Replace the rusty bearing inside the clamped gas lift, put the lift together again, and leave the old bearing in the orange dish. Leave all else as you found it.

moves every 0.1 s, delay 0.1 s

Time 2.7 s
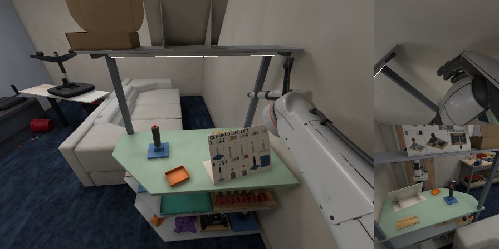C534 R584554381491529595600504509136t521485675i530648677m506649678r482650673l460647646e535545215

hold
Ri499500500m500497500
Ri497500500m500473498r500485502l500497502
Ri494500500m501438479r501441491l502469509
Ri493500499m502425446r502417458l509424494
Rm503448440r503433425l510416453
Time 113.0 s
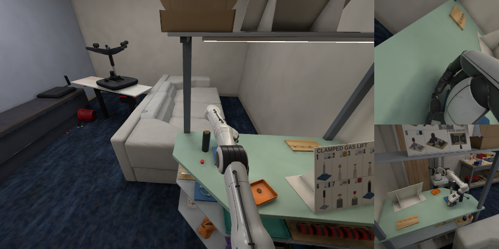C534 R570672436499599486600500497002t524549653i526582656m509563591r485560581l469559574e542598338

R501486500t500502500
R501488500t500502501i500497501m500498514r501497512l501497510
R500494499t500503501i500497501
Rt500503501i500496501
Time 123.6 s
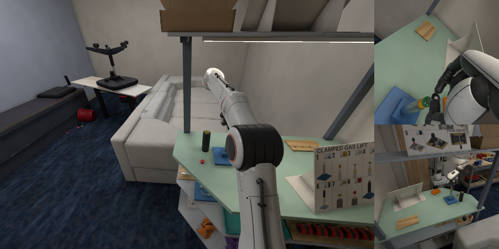C534 R562613411499600493600501497006t525546655i526584657m509563592r486560582l469558574e539556309

R500499499
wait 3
R501500500
R501502500
R501503499
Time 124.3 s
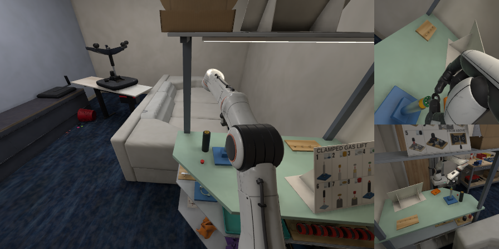C534 R562614412499600493600501497006t525546655i526584657m509563592r486560582l469558574e539556309

R500504499
R500504499
R500504499
R501504499
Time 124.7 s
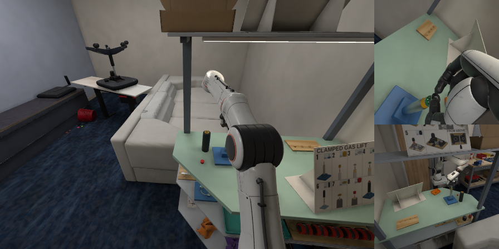C534 R562616412499600493600501497006t525546655i526584657m509563592r486560582l469558574e539556309

R501504499
R501504499
R501503499
R501504499
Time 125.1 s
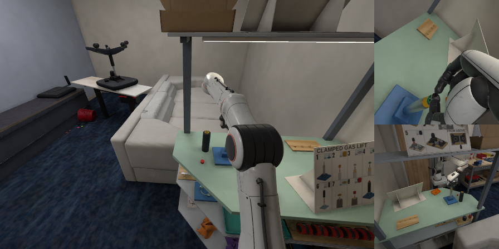C534 R562618412499600493600501497006t525546655i526583657m509563592r486560582l469558574e539556309

R501504499
R500504499
hold
hold
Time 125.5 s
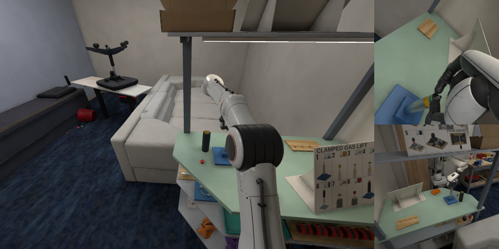C534 R562620412499600493600500497006t525546655i526583657m509563592r486560582l469558574e539556309

R501500498
hold
hold
Rt501503499i500497499
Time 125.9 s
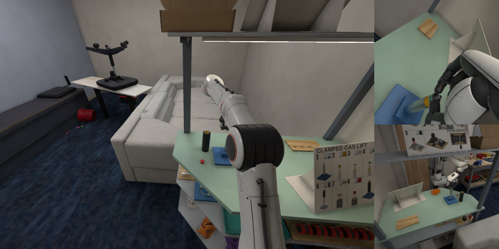C534 R562620411499600493600501497006t525546655i526583657m509563592r486560582l469558574e539556309

Rt500501500i500499500
Rt500499500i500501500
Rt500498500i500502500
Rt500497500i500503500
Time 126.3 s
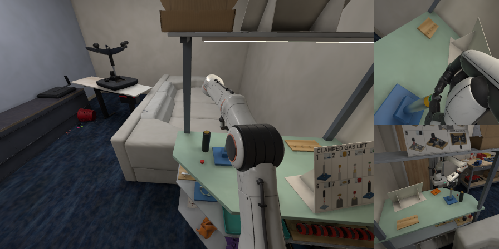C534 R562620411499600493600501497006t525546655i526583656m509563592r486560582l469558574e539556309

Rt500497500i500503500
Rt499494501i499507500m500499502r500499502l500499502
Rt499492500i498509500m500499507r500500505
Rt499495500m500500509r500499506l501498507
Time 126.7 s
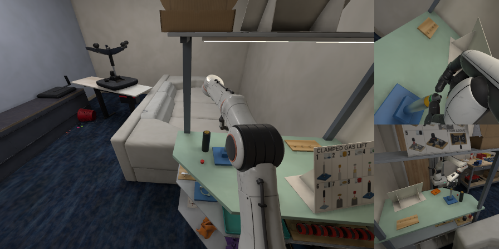C534 R562620411499600493600501497012t525542655i525588657m509563592r486560582l469558574e539556309

Rt500499500m500500508r500500505
Rt500501500m500499506l501500504
Rm500499504r500500503l500500502
Rr500500503l500500503
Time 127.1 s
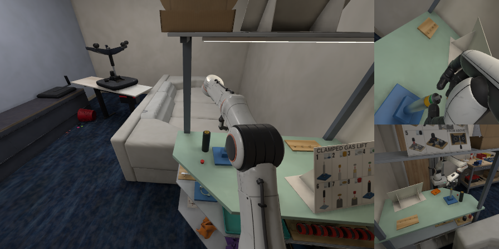C534 R562620411499600493600501497019t524538655i524595657m509562604r486559589l469556581e539556309

hold
Rr500499502l501500502
Rm500500501
Rr500499501
R500499498r500499501
R500499491
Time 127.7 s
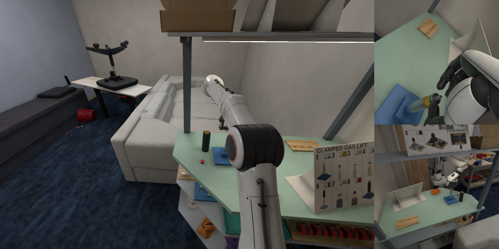C534 R562620411499600493600501497019t524538655i524595657m509561605r486558593l470556584e539556309

R500499484
R500499481
R499499484
R499499490
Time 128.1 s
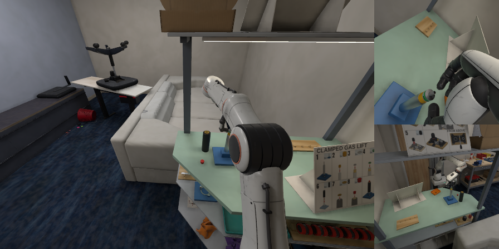C534 R562620406499600493600501497019t524538655i524595657m509561605r486557594l470556584e539552303

hold
hold
hold
hold
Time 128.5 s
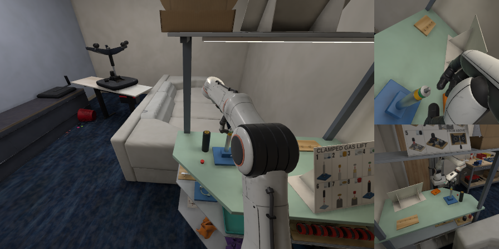C534 R562620404499600493600501497019t524538655i524595657m509561605r486557594l470556584e539551301

Rt500496505i499506507
Rt500483517i497522519
Rt501467521i497540519
Rt499459514i499538510
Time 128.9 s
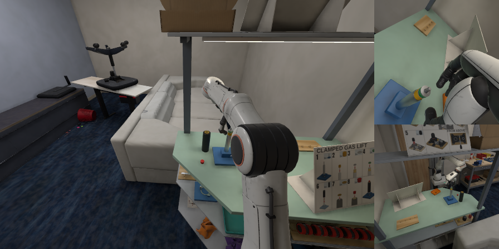C534 R562620404499600493600501497052t524519673i520622676m509561606r486557594l470556584e539551301

Rt498466503i501526500
Rt497481498i501511498
hold
hold
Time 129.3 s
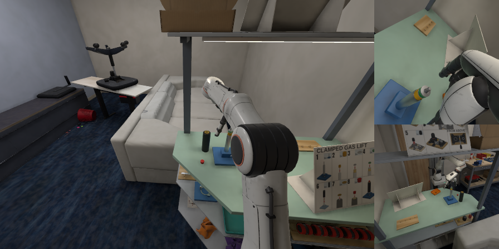C534 R562620404499600493600501497098t522485675i521648676m509561606r486557594l470556584e539551301

R499499498503501499500t500507501i500497501
R496500496507502498500t500513502i500492502
R493500495511503498500t500516501i500488502
R491500494514505497500t500512500i500489500
